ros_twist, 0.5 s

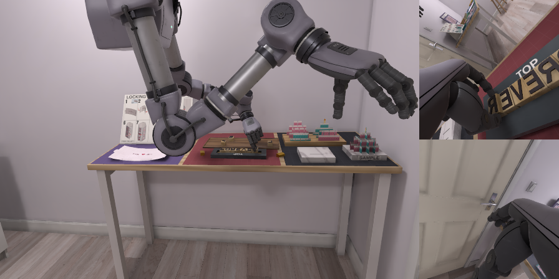R 464 -353 354, 32 -3 -95, 60 -76 23, 96, tips 15 -12 123, 26 105 124, 5 106 125, -16 106 122, -40 102 103. L 387 382 42, 31 -11 -94, 6 99 -9, 17, tips 15 -24 124, 22 -66 125, 5 -45 63, -12 -43 56, -28 -40 51. Base. Camera 178 -827 462, 0 96 -29, 100 -2 -6

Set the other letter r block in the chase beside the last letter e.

right_twist: {linear: {x: 0.000, y: 0.000, z: 0.000}, angular: {x: 0.00, y: 0.00, z: 0.00}}
right_gripper: {position: 0.096}
right_thumb: {thumb_x: 0.000, thumb_y: 0.000, thumb_z: 0.000}
right_index: {index_x: 0.000, index_y: 0.000, index_z: 0.000}
right_middle: {middle_x: 0.000, middle_y: 0.000, middle_z: 0.000}
right_ring: {ring_x: 0.000, ring_y: 0.000, ring_z: 0.000}
right_little: {little_x: 0.000, little_y: 0.000, little_z: 0.000}
left_twist: {linear: {x: -0.002, y: 0.001, z: -0.014}, angular: {x: 0.00, y: 0.00, z: 0.00}}
left_gripper: {position: 0.002}
left_thumb: {thumb_x: 0.000, thumb_y: 0.000, thumb_z: 0.000}
left_index: {index_x: 0.000, index_y: 0.000, index_z: 0.000}
left_middle: {middle_x: 0.000, middle_y: 0.000, middle_z: 0.000}
left_ring: {ring_x: 0.000, ring_y: 0.000, ring_z: 0.000}
left_little: {little_x: 0.000, little_y: 0.000, little_z: 0.000}
cmd_vel: {linear: {x: 0.000, y: 0.000}, angular: {z: 0.000}}
